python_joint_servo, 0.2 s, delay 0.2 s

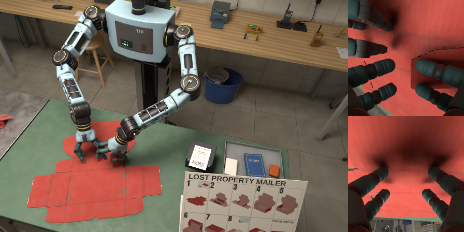R joints 65 14 -80 64 58 -59 -68, 615 -16 846, 36 22 -91, -51 86 0, 54, tips 18 -32 131, 19 38 132, -19 33 131, -19 -33 131. L joints 71 30 -90 71 87 -46 -26, 607 77 858, 29 -43 -86, -37 78 -51, 22, tips 19 18 107, 19 -20 107, -19 -20 107, -19 20 108. Torso joints 717. Base. Camera 1154 529 1882, -65 -19 -74, -33 94 5
right.servo_j([1.136, 0.239, -1.394, 1.112, 1.007, -1.032, -1.193])
right.gripper.move(0.054)
right.move_thumb(0.018, -0.032, 0.131)
right.move_index(0.019, 0.038, 0.132)
right.move_middle(-0.019, 0.033, 0.131)
right.move_ring(-0.019, -0.033, 0.131)
left.servo_j([1.247, 0.530, -1.572, 1.246, 1.523, -0.802, -0.450])
left.gripper.move(0.022)
left.move_thumb(0.019, 0.018, 0.107)
left.move_index(0.019, -0.020, 0.107)
left.move_middle(-0.019, -0.020, 0.107)
left.move_ring(-0.019, 0.020, 0.108)
torso.move(0.717)
base.move(0.000, 0.000, 0.000)

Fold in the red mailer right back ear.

right.servo_j([1.122, 0.226, -1.403, 1.087, 0.996, -1.008, -1.192])
right.gripper.move(0.059)
right.move_thumb(0.019, -0.032, 0.131)
right.move_index(0.019, 0.043, 0.133)
right.move_ring(-0.019, -0.034, 0.131)
left.servo_j([1.236, 0.514, -1.574, 1.210, 1.545, -0.797, -0.480])
left.gripper.move(0.015)
left.move_thumb(0.019, 0.016, 0.108)
left.move_index(0.019, -0.016, 0.106)
left.move_middle(-0.019, -0.016, 0.106)
left.move_ring(-0.019, 0.017, 0.106)
torso.move(0.716)
